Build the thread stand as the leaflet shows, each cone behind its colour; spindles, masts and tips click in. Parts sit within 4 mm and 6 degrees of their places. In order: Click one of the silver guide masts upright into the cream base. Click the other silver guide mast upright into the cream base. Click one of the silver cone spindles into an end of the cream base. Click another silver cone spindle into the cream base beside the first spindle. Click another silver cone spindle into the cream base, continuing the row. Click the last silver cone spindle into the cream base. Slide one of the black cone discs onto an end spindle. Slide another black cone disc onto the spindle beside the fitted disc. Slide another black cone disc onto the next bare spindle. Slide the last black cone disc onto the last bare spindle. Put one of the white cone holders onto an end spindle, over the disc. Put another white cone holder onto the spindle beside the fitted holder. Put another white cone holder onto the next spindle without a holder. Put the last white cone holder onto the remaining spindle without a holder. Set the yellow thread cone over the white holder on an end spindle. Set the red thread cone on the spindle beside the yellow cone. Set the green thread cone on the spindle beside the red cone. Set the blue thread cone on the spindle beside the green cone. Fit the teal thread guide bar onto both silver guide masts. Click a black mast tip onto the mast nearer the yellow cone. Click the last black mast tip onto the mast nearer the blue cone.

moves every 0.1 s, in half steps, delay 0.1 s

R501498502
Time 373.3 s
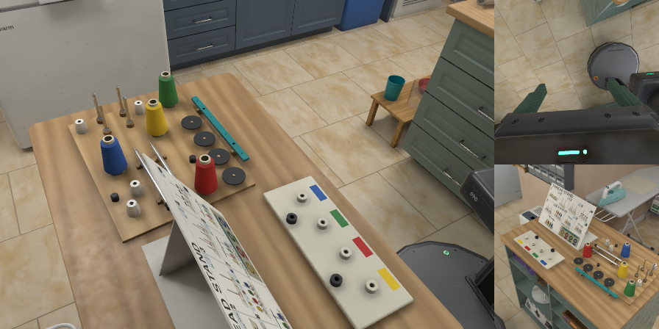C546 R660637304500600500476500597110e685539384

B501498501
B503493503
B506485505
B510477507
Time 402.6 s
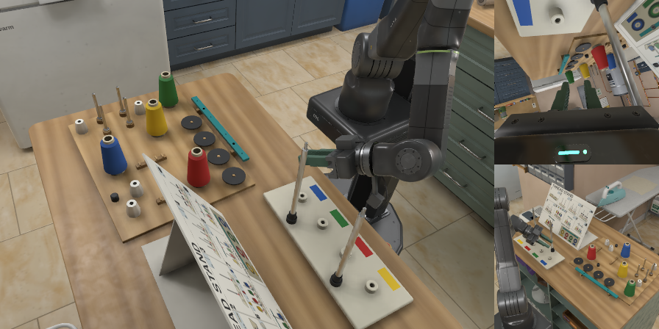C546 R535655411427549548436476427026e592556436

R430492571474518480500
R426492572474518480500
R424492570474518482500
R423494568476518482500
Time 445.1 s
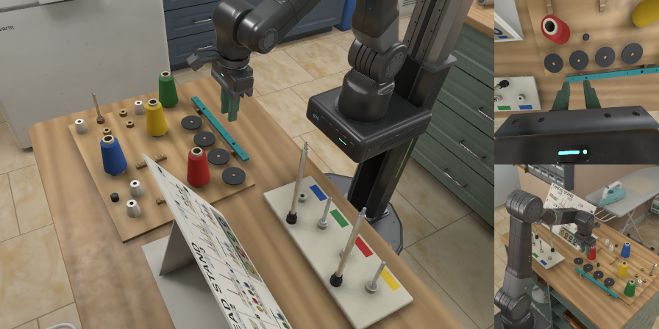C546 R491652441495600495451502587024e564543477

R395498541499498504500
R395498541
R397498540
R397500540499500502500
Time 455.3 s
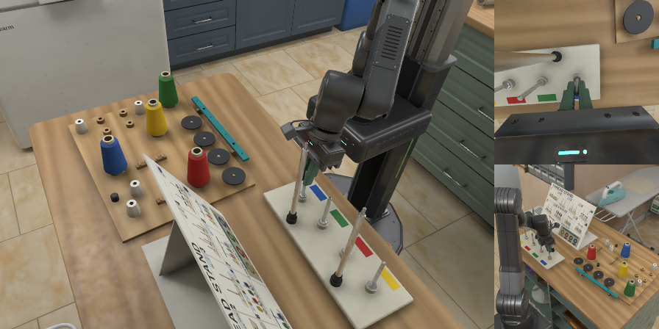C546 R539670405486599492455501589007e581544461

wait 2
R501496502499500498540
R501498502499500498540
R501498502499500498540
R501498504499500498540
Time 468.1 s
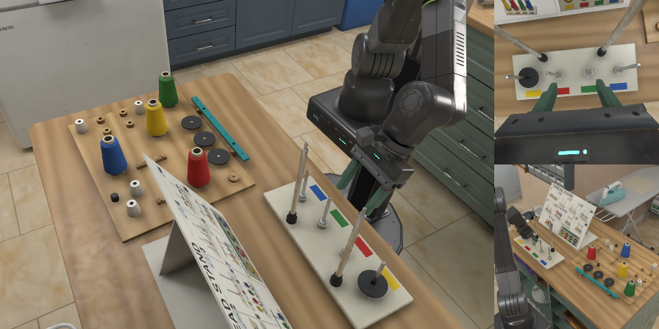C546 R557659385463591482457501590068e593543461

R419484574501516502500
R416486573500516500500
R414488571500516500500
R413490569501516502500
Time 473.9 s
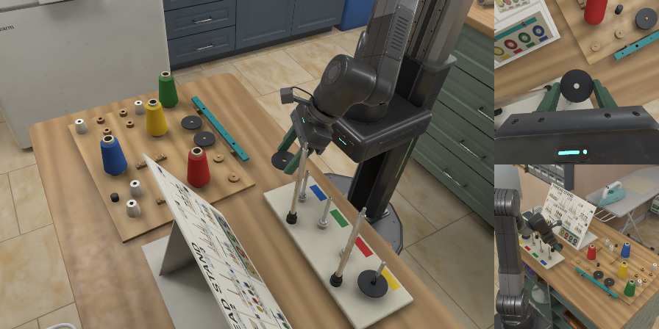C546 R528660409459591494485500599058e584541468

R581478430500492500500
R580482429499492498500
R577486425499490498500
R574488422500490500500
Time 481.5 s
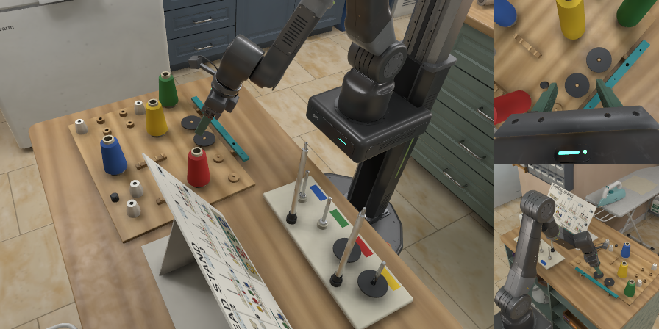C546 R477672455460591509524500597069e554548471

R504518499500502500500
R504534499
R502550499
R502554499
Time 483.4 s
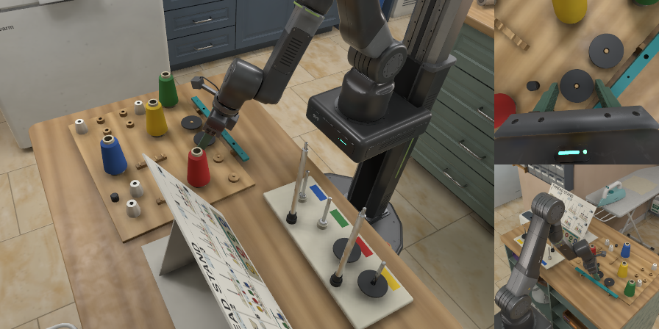C546 R478686455460591509525501597056e544554467

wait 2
R502490499
R502476499
R514460492
R536446474500498500500
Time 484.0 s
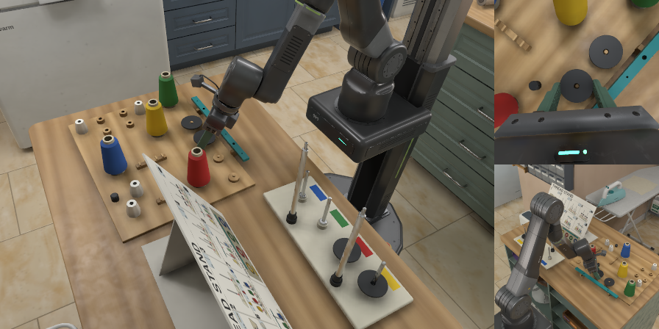C546 R478684455460591509525501597056e546553467

R557442458502496499500
R571450448502494499500
R575458442500494500500
R577464440498494501500
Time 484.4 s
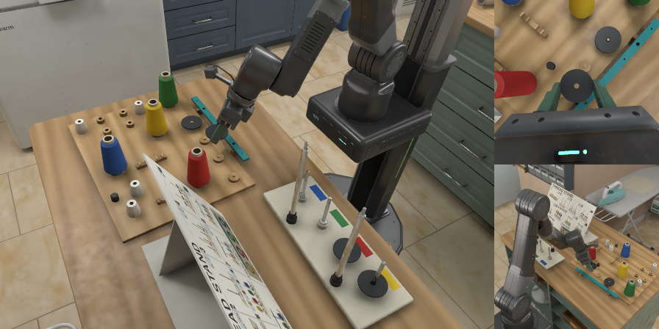C546 R489672446460591509522500598056e560546468

R578468437
R578472437499496498500
R578474437499494498500
R578476435500494500500
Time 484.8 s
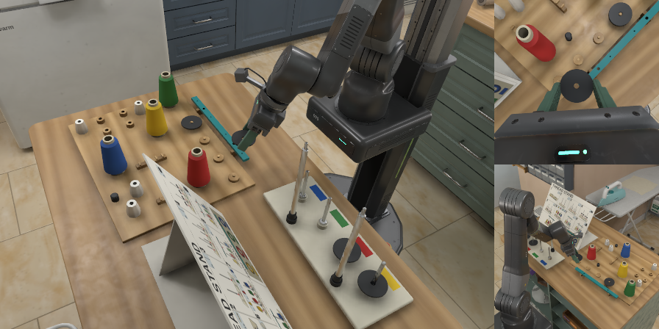C546 R506665432459591507518501598056e573542469

R577478433500494500500
R577480433499494498500
R577480433499494498500
R575482432498494501500
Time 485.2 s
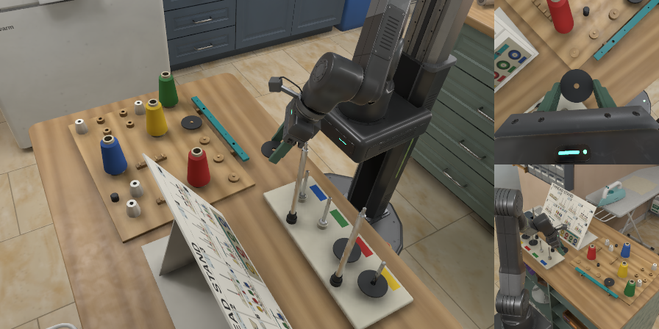C546 R523660417459591505514500599056e582541468

R574486430498494501500
R574488428499494498500
R569492427499494498500
R563498425499494498500
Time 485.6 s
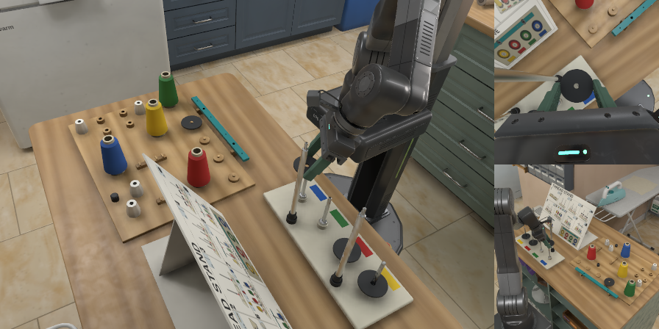C546 R540657402459591503509501600056e588542463

R546504434500494500500
R518512454
R500512477
R498504492
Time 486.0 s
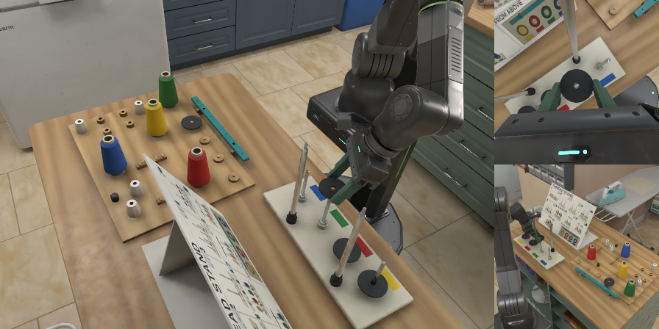C546 R549658387459591502505500600056e592546454

hold
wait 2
R499500502
hold
R497500503
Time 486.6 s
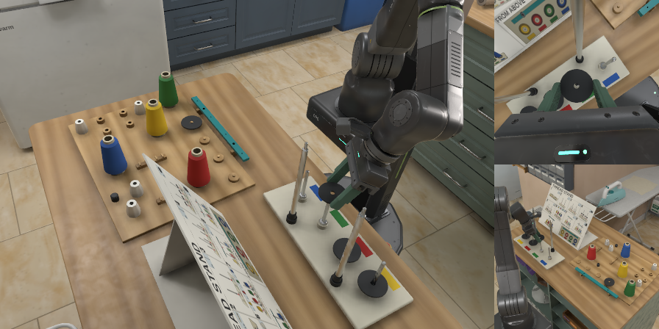C546 R549659386459591502505501600056e592546453

hold
hold
hold
R499508504499500498500
R499518504
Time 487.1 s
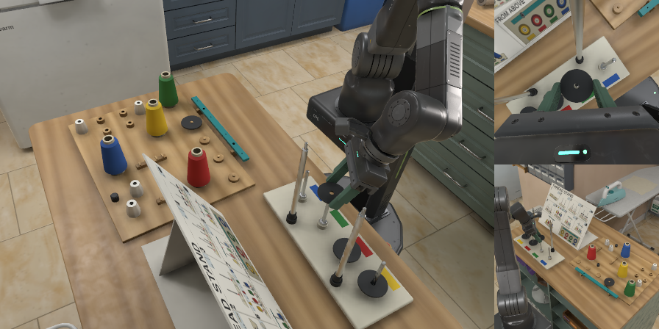C546 R549659386459591502505501600056e591546453

R499520502
R501520502
R501532502
R499546502
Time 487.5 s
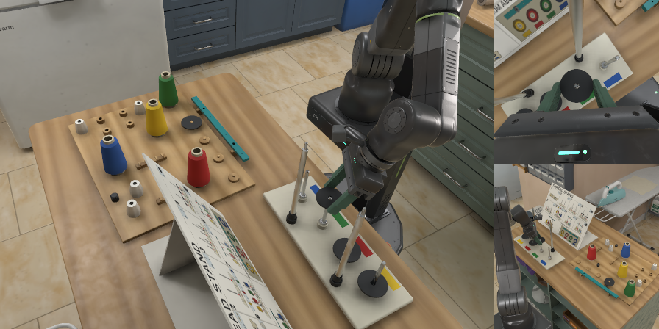C546 R549664386459591502505501600056e591548450

R499556502
R501558502
R501552502
R499542502
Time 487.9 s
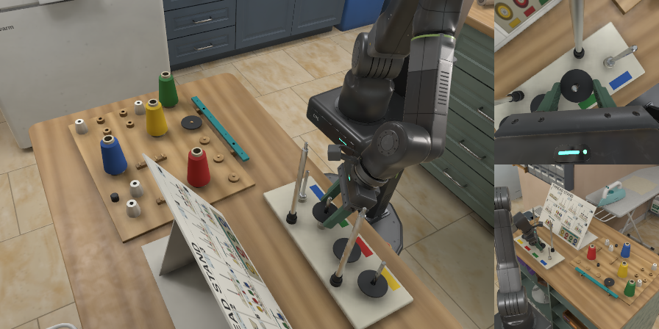C546 R549676386459591502505500600056e590552442

R499528502
R501516502
R501506502
hold
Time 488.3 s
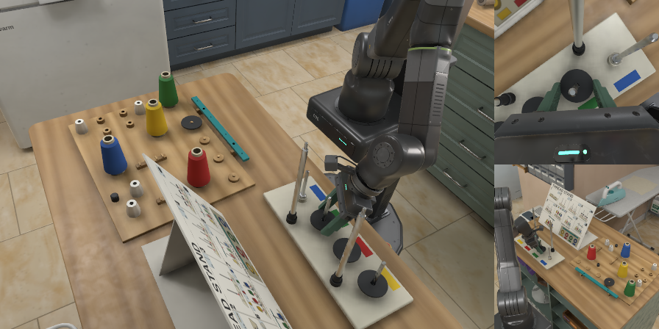C546 R549682386459591502505501600056e590555438

hold
R501498502500500500513
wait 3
R499496502
R499494502
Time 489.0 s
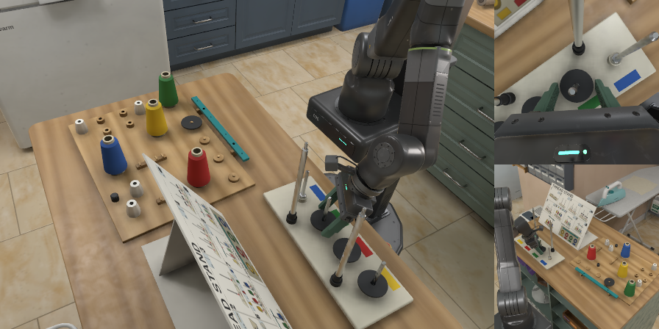C546 R549682386459591502505501600069e590556438

R501482502
R503464503
R505438509
R503418518501498498500
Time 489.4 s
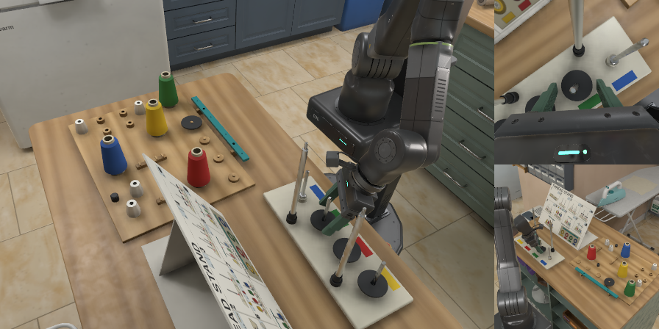C546 R549678386459591501505501600069e590553441

R497406528503496495500
R488404539506494492500
R472412551509490489500
R459426563511488487500
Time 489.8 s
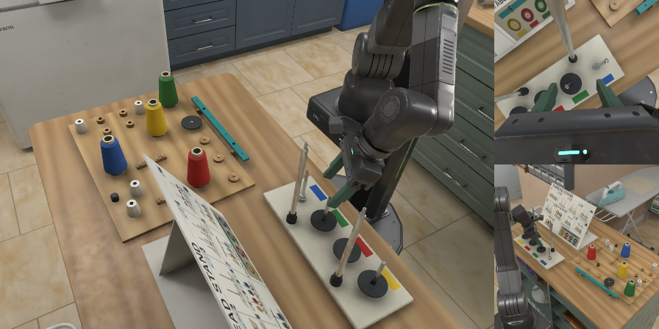C546 R548659392463593502502499600069e590545457

R447446572508484485500
R438462577508482483500
R432478579505480482500
R430490577502480483500
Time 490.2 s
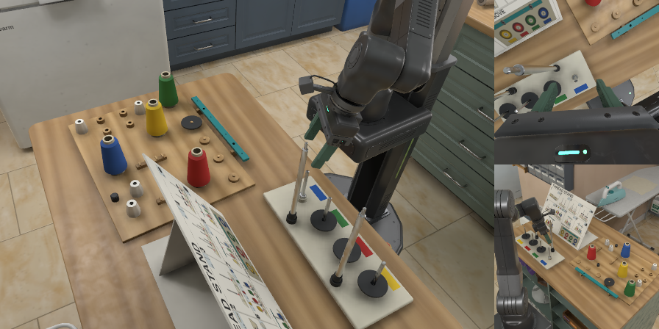C546 R537646407473596504490493599069e587539473

R428502578498478486500
R427508576497478488500
R427514574495478491500
R424520572492476494500
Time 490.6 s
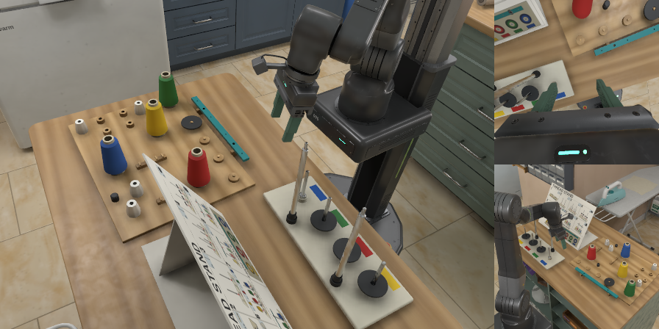C546 R522646424485599499473496596069e583538481

R424524572491476498500
R426528570490478501500
R425532568488478503500
R425534566489478507500
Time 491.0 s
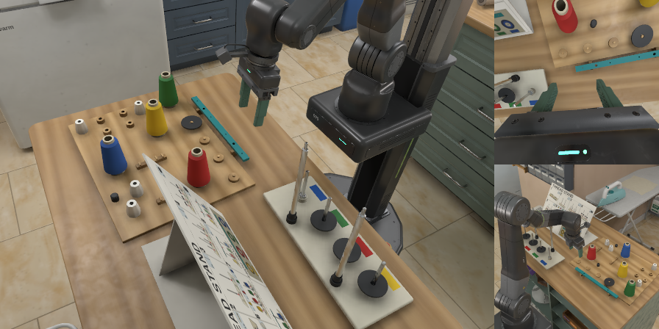C546 R505651439489599490457505590069e576539483

R425534566490478509500
R425536566491480511500
R424540564492480515500
R426542564493480519500
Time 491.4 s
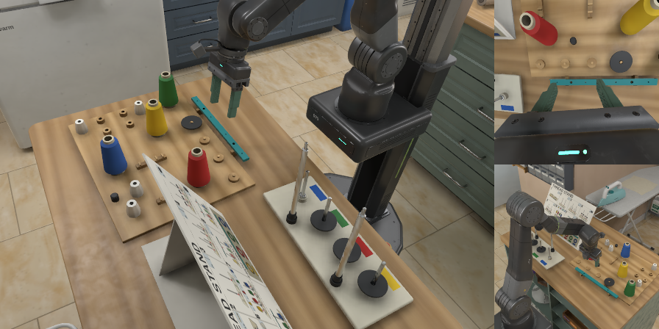C546 R488659454486597479442509581069e564541484

R428544563495482520500
R433542558497484519500
R449534543498488515500
R468524527499492511500
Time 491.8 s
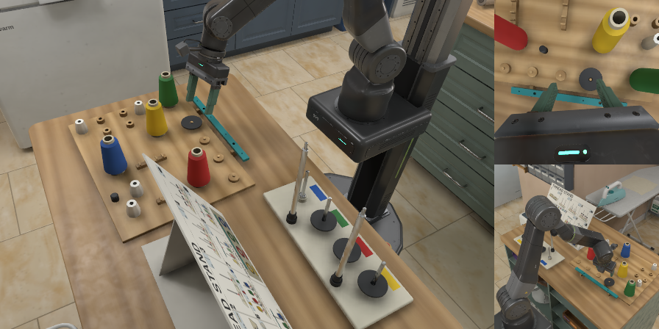C546 R472669468476593472431504572069e550546487

R487512514
hold
hold
hold
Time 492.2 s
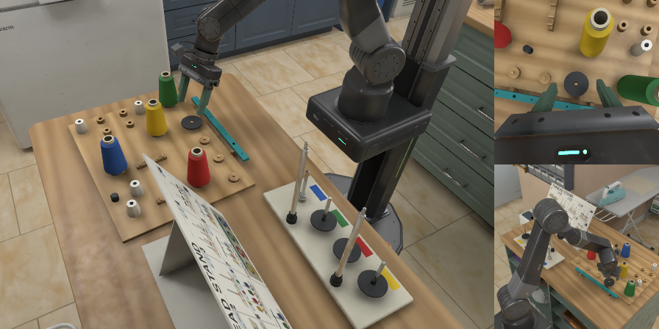C546 R467672472473592470428501570069e545548488

hold
hold
R504498499
R505498496
hold
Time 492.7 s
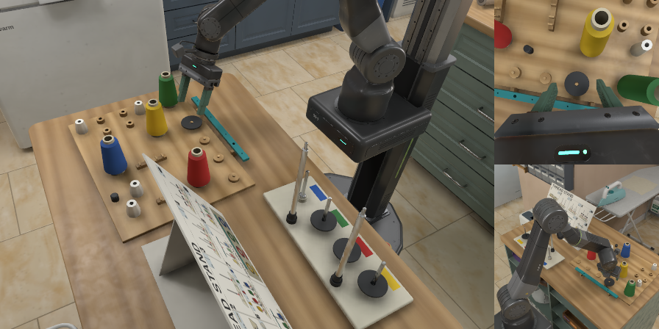C546 R468672471473592471428501570069e545548488

hold
hold
R502510499501498502500
R502526499499498502500
R502544499
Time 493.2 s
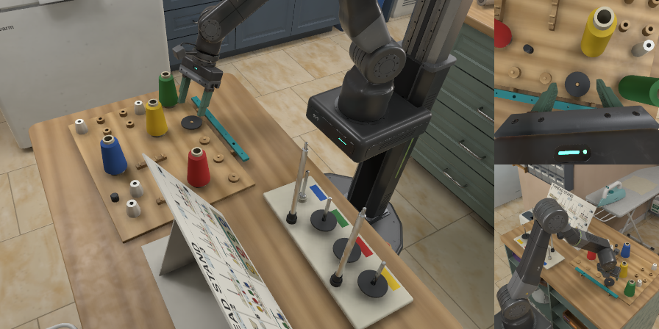C546 R468674471472591470428500569069e545548488

R500556500
R502548499
R502532499
R502514501501500502500
